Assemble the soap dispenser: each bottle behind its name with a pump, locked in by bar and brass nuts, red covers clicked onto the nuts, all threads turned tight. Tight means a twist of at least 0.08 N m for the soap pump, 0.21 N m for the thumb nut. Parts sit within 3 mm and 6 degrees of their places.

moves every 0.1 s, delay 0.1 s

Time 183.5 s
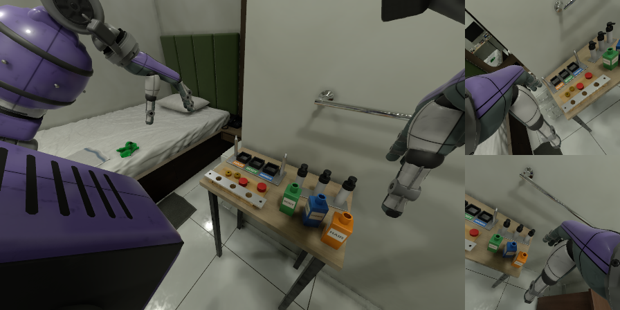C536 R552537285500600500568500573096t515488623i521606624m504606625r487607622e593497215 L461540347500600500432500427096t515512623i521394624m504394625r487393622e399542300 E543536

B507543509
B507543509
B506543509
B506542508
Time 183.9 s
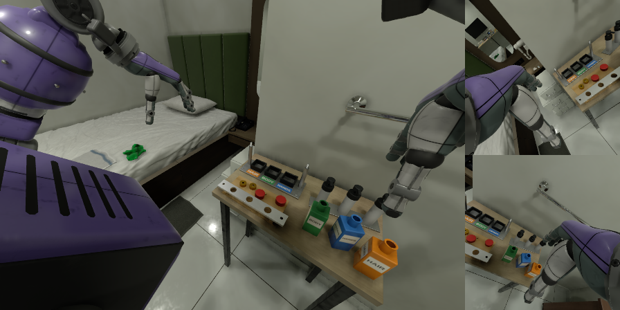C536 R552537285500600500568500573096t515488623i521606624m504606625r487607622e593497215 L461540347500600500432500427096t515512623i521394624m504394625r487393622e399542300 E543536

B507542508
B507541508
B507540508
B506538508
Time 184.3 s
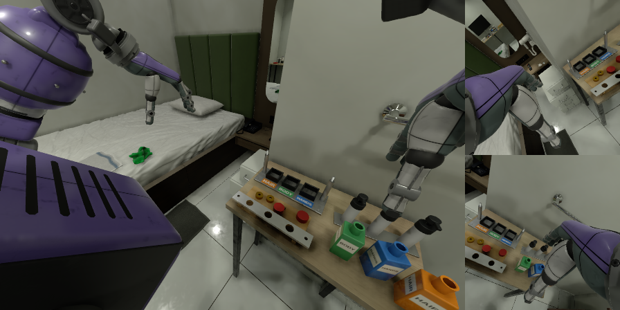C536 R552537285500600500568500573096t515488623i521606624m504606625r487607622e592497217 L461540347500600500432500427096t515512623i521394624m504394625r487393622e397542301 E543536

B506538508
B506537507
B506535507
B505534507
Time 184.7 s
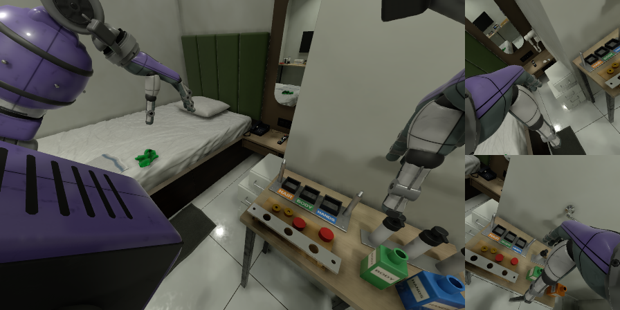C536 R552537285500600500568500573096t515488623i521606624m504606625r487607622e592497217 L461540347500600500432500427096t515512623i521394624m504394625r487393622e398542301 E543536

B505532507
B505530506
B505527506
B504525505
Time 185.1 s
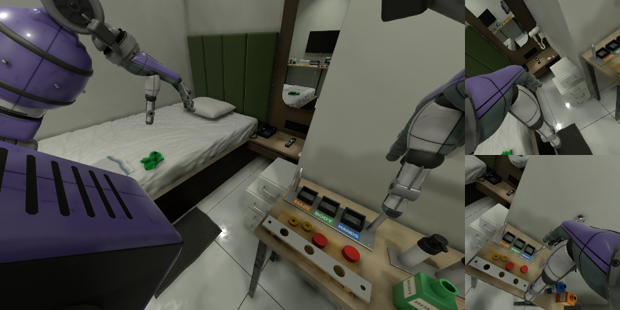C536 R552537285500600500568500573096t515488623i521606624m504606625r487607622e593497216 L461540347500600500432500427096t515512623i521394624m504394625r487393622e399542300 E543536

B503523505
B503522504
B503519504
B503516503
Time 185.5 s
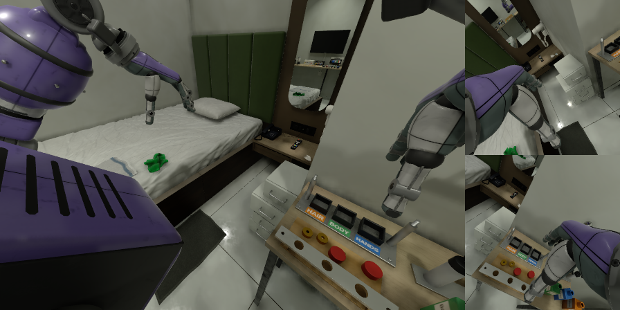C536 R552537285500600500568500573096t515488623i521606624m504606625r487607622e593497216 L461540347500600500432500427096t515512623i521394624m504394625r487393622e398542301 E543536

B503514503
B502511502
B501509502
B501506501
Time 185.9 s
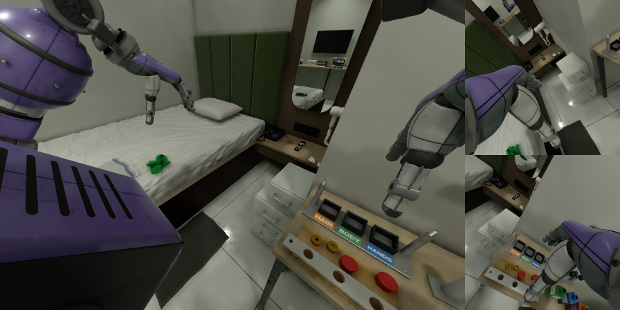C536 R552537285500600500568500573096t515488623i521606624m504606625r487607622e592497217 L461540347500600500432500427096t515512623i521394624m504394625r487393622e398542301 E543536

B501504501
hold
hold
hold
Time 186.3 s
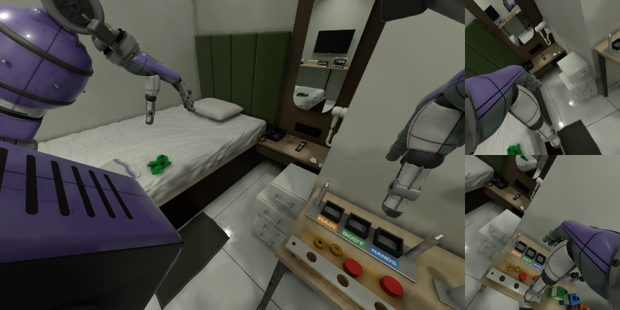C536 R552537285500600500568500573096t515488623i521606624m504606625r487607622e592497217 L461540347500600500432500427096t515512623i521394624m504394625r487393622e397542301 E543536

E500499
E500489
E500469
E500441
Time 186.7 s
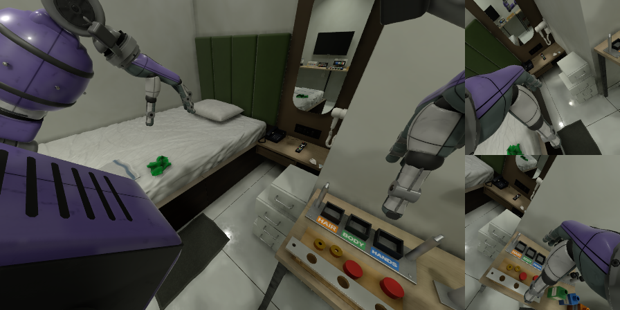C535 R552537285500600500568500573096t515488623i521606624m504606625r487607622e592497217 L461541347500600500432500427096t515512623i521394624m504394625r487393622e397542301 E543535

E464446
E418463
E374485
E345495
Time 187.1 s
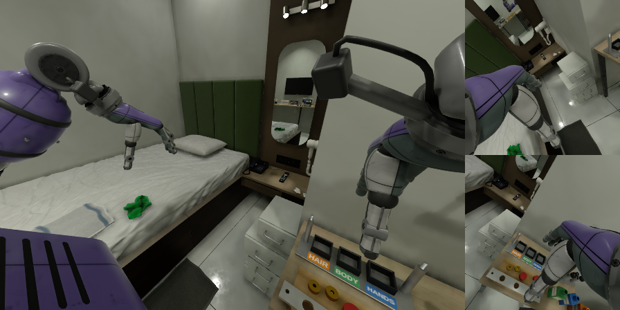C524 R541542292500600500555500584096t515488623i521606624m504606625r487607622e592502233 L441545338500600500445500416096t515512623i521394624m504394625r487393622e386547282 E533523

E331499
E325500
E327500
E362525
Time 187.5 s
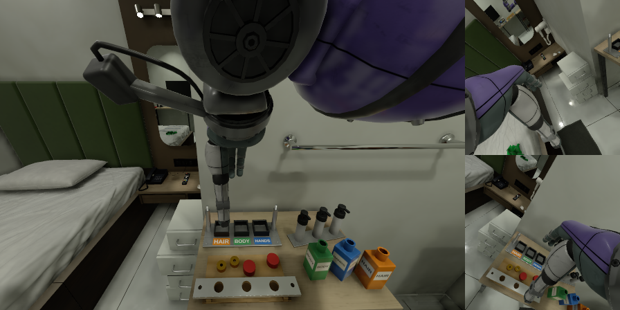C523 R491542303500600500489500599096t515488623i521606624m504606625r487607622e568502290 L384545275500600500511500401096t515512623i521394624m504394625r487393622e377547197 E494523

E413560
E459583
E486582
E496560
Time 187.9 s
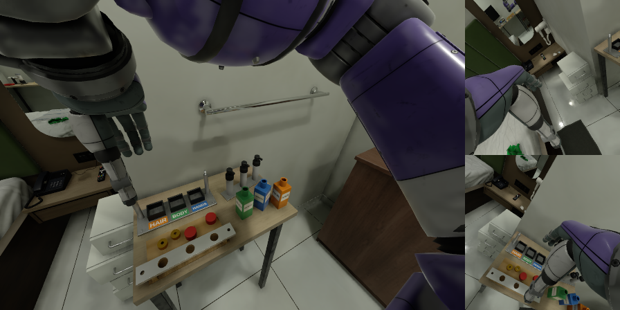C536 R463537294500600500453500588096t515488623i521606624m504606625r487607622e539497311 L375540228500600500547500412096t515512623i521394624m504394625r487393622e397542153 E472536

hold
hold
hold
hold
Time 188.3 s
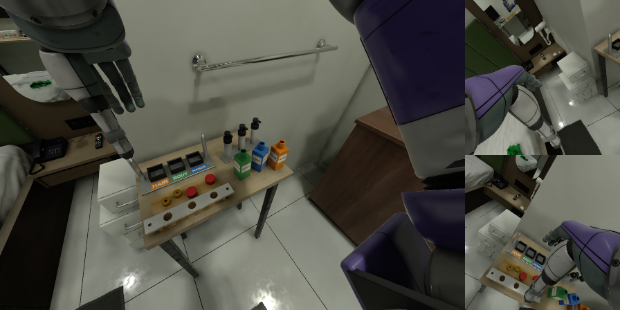C545 R462533295500600500452500588096t515488623i521606624m504606625r487607622e539494312 L375537228500600500548500412096t515512623i521394624m504394625r487393622e398539154 E471545

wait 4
L500501500
L500502501500499499500
L500504501
L500505502501499498500e500505501
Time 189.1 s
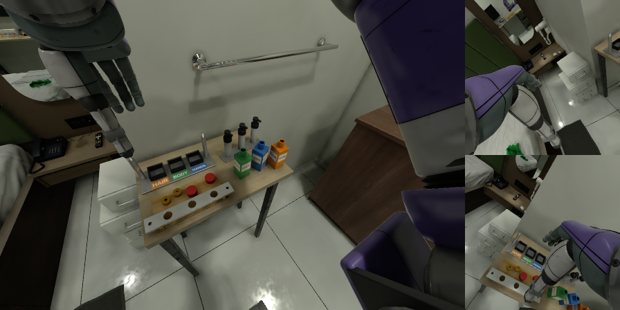C545 R462533295500600500452500588096t515488623i521606624m504606625r487607622e539494312 L375537228500600500548500412096t515512623i521394624m504394625r487393622e398539154 E471545

L500506503501498498500e499508502
L500507504501497497500e499508502
L501509504501497496500e500507501
L501510505502497496500e500508502
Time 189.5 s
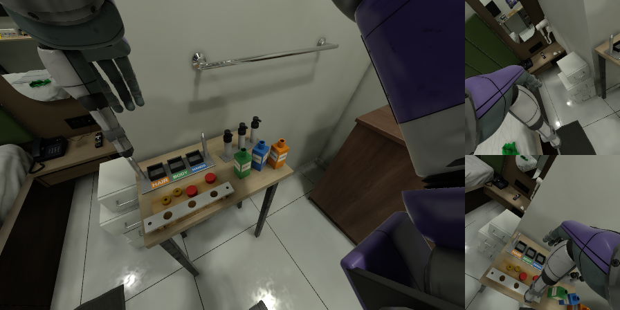C545 R462533295500600500452500588096t515488623i521606624m504606625r487607622e539494312 L375540230504600501551499414096t515512623i521394624m504394625r487393622e398541154 E471545

L502512507502497496500e499511504
L503513509501497495500e498511505
L504514511501498495500e498511506
L504515513502498494500e498512507
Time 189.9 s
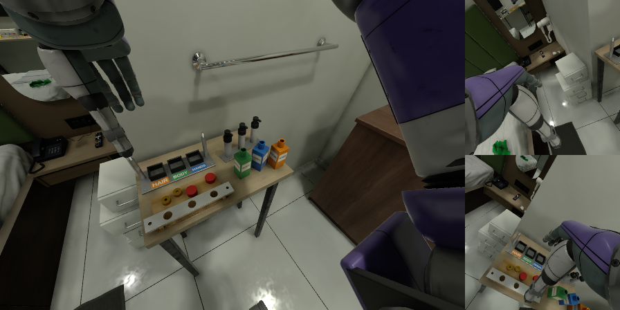C545 R462533295500600500452500588096t515488623i521606624m504606625r487607622e539494312 L376545233511599504554497416096t515512623i521394624m504394625r487393622e397544156 E471545

L506515515502498494500e497514510
L508515517502498494500e496514512
L509514519502498494500e496512512
L511515521502499494500e496513513
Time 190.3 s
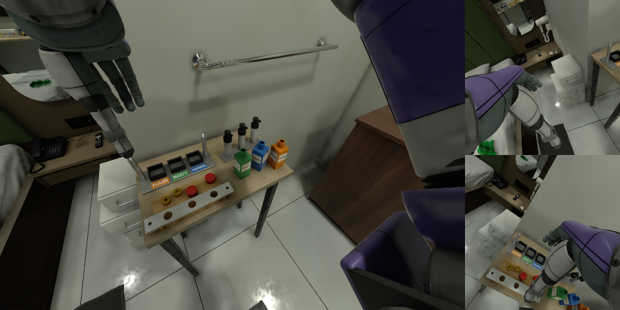C545 R462533295500600500452500588096t515488623i521606624m504606625r487607622e539493312 L379551240519598507556495418096t515512623i521394624m504394625r487393622e396550159 E471545

L513514524503499494500e496514516
L515513526503500494500e495513518
L517511528502501495500e494511520
L519510529501501496500e493509523
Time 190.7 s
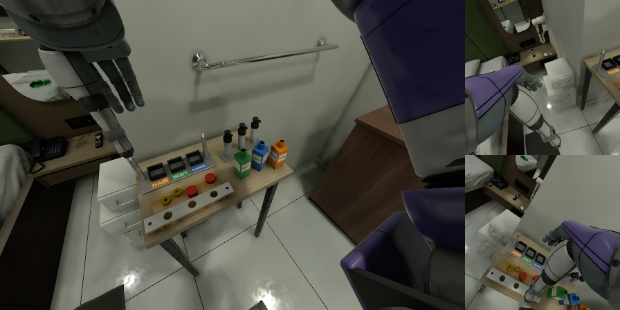C545 R462533295500600500452500588096t515488623i521606624m504606625r487607622e539493312 L385556250527596510556493418096t515512623i521394624m504394625r487393622e394555166 E471545

L522507530501502496500e493508524
L524507531501503496500e493507526
L525505531501503497500e493505527
L527504530501503498500e493501527
